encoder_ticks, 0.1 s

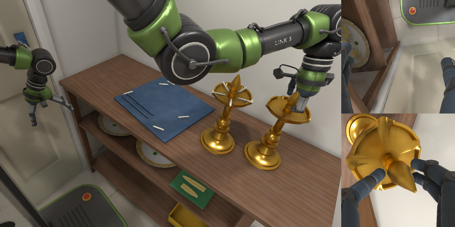R joints 25 35 67 -16 -103 -56, 662 -478 1097, 44 11 -89, 75 49 44, 37, tips 0 -28 145, 12 27 147, -12 27 147. L joints -10 -35 100 0 -95 0, 159 206 842, 17 -3 -98, -97 17 -17, 126, tips 0 75 145, 12 -74 147, -12 -74 147. Torso joints 839. Base. Camera 31 -569 1466, 55 51 -67, 72 -69 7
2329,2444,2810,1863,875,1405,37,0,-28,145,12,27,147,-12,27,147,1931,1649,3188,2050,966,2050,126,0,75,145,12,-74,147,-12,-74,147,839,0,0,2048

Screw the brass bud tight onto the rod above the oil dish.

2328,2445,2809,1863,875,1409,27,0,-23,145,12,22,147,-12,21,147,1931,1649,3188,2050,966,2050,126,0,75,145,12,-74,147,-12,-74,147,839,0,0,2048
